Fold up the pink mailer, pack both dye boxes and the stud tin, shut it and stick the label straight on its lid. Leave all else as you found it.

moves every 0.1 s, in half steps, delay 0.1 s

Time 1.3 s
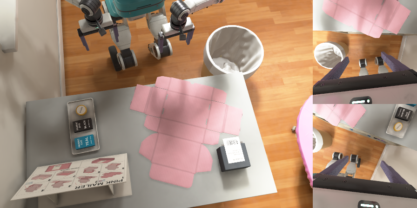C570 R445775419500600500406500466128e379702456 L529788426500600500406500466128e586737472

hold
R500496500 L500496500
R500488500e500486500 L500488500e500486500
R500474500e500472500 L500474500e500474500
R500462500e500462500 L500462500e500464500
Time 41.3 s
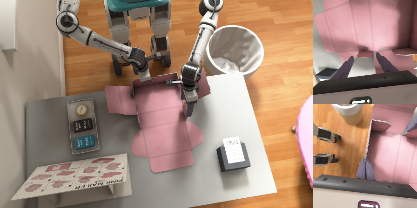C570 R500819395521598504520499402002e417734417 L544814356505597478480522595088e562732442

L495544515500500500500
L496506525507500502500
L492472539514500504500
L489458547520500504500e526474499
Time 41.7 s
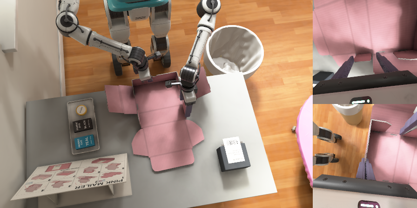C570 R500819396521598504521499402002e417734417 L543819360504598480480520596089e561737443

L487460552522500504500e517472498
L484466557524500506500
L483476566524500506500
L486492566517500504500
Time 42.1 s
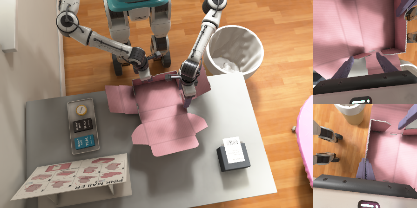C570 R500819396521598505523500403002e417734417 L540810370501600494480506598089e566732443

L486508566
L488520562
L491526553508500501473
L495528537510500502500
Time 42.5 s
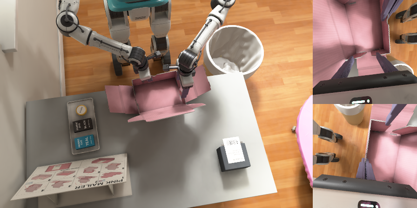C570 R500819397521598505523500403002e417734417 L538808382501600496480504598088e576732447

L499526520
L501526510
L502526509
hold
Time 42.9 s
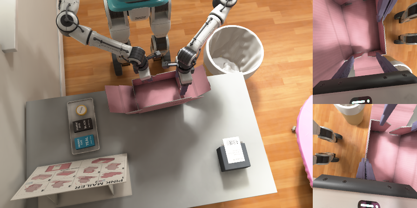C570 R500819397521598504523500403002e417734417 L537809384500600496480504598088e578733448

hold
hold
L503516503
hold
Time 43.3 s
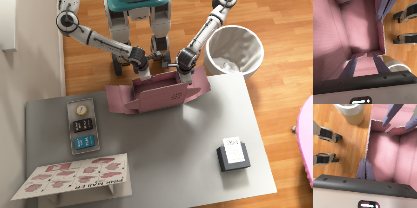C570 R500819396521598505522500403002e417734417 L537810385500600498480502598061e578734448

hold
R499504493501504501522
hold
hold
R499504496
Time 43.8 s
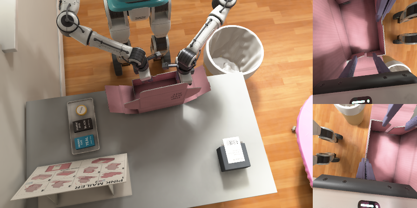C570 R500819396521598505523501403004e418734417 L537810385500600498480501598061e577734448

hold
hold
R497486497
R492458497
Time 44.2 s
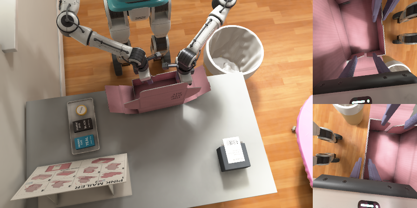C570 R500820396520598505521500402024e418734417 L537810385500600499480501598061e577734448

R488438495
R486434496
R482446500495510494500e453468501
R473466508484528482500
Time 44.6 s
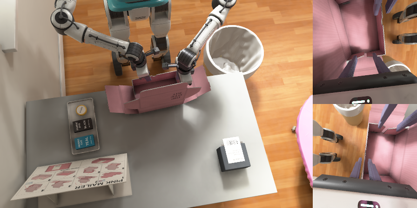C570 R497808395521598504521500402024e413729416 L537810385500600499480501598061e577734448

R465482518479540473500
R465486521478544469500
R461488519481544469540
R454490514483546469540
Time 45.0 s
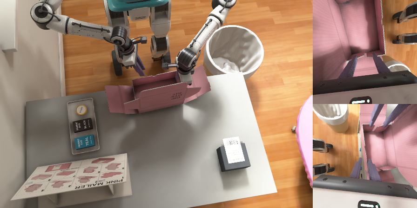C570 R490802399536591482492483402024e393727422 L537810385500600499480501598061e577734448

R442496506486548469540
R427506496489548470540
R413516486495548470540
R399522480500550470534
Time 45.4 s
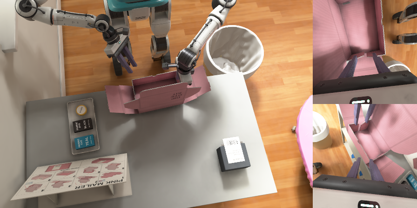C570 R477801401545578457454479414046e373734437 L537810385500600499480501598061e577734448

R391530471500548470500
R390536464499546472500
R395540457497542476500
R407544449495534483500
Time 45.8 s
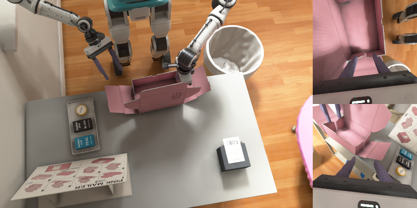C570 R453807395543568440423493437080e358733456 L537810385500600499480501598061e577734448

R423544437495524488500e496502511
R439538425495518494500
R465518419496510496524
R493492420
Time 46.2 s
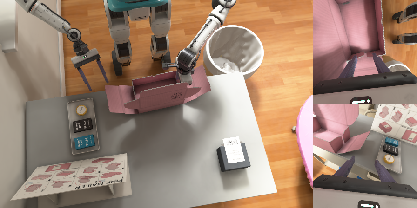C570 R435816382536562430411500454080e356734461 L537810385500600499480501598061e577734448

R519462440497498500500
R544438477494494500500
R557426501499492501500
R566426505510490505500
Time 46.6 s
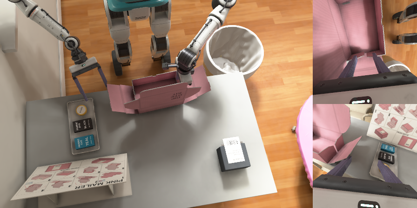C570 R438808370538559429412500453104e358733456 L537810385500600499480501598061e577734448

R576438505521490511500
R584456511529490517500e550476421
R588474518536494522500e569478406
R585488521538500522500e587482405
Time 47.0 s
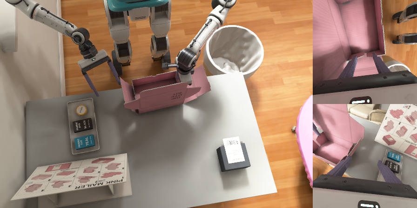C570 R455794372538571440415500447104e364728444 L537810385500600499480501598061e577734448

R577502523538508522500e600488411
R571516526538516522500e610494422
R564532527537524518500e614502436
R554546527535530515500
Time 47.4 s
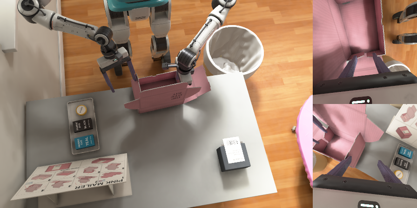C570 R472794377521590462413500451103e386725425 L537810385500600499480501598061e577734448

R540556524530530513500
R527560519525526507500
R509558510513520512500
R489554502503512527500
